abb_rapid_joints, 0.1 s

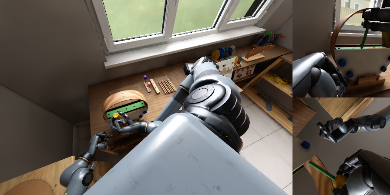R joints 38 69 -108 128 -90 -63 33, 356 -67 267, 99 4 10, -3 99 -10, 27, tips 17 26 123, 25 68 124, 6 70 124, -13 42 56. L joints -16 46 -43 125 47 -16 18, 351 29 116, -7 -71 -70, -91 33 -25, 0, tips 24 -44 81, 23 -47 124, 6 -44 75, -13 -40 67. Torso joints 735. Base. Head -41 55. Camera 104 -47 739, 43 -37 -82, -65 -76 0
T_ROB_R: MoveAbsJ [38.4,69.0,-107.9,128.0,-89.7,-62.9,33.5], vmax, fine, tool0;
T_ROB_R: g_MoveTo 26.8;
T_ROB_R: Set_thumb [17.0,25.8,123.2];
T_ROB_R: Set_index [25.5,68.4,124.3];
T_ROB_R: Set_middle [5.6,69.7,124.1];
T_ROB_R: Set_ring [-13.5,42.1,56.3];
T_ROB_L: MoveAbsJ [-16.0,46.1,-42.7,124.8,47.1,-16.0,18.0], vmax, fine, tool0;
T_ROB_L: g_MoveTo 0.0;
T_ROB_L: Set_thumb [23.6,-43.9,80.6];
T_ROB_L: Set_index [23.5,-47.4,123.9];
T_ROB_L: Set_middle [5.6,-43.6,75.2];
T_ROB_L: Set_ring [-13.1,-40.0,67.0];
Set_torso [735.4];
Set_base [0.0,0.0,0.0];
Set_head [-40.9,55.5];

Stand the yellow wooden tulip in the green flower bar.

T_ROB_R: MoveAbsJ [40.5,69.7,-108.7,127.5,-89.0,-62.8,35.2], vmax, fine, tool0;
T_ROB_R: g_MoveTo 11.8;
T_ROB_R: Set_thumb [17.8,36.0,120.8];
T_ROB_R: Set_index [25.5,62.9,123.3];
T_ROB_R: Set_middle [5.6,64.7,123.0];
T_ROB_R: Set_ring [-13.4,42.1,56.2];
T_ROB_L: MoveAbsJ [-16.0,46.1,-42.5,125.0,47.1,-16.2,18.2], vmax, fine, tool0;
T_ROB_L: Set_thumb [24.5,-43.8,80.3];
T_ROB_L: Set_index [23.3,-45.9,123.9];
T_ROB_L: Set_middle [5.6,-43.3,75.5];
T_ROB_L: Set_ring [-13.0,-40.0,66.9];
Set_torso [734.1];
Set_head [-40.7,55.5];
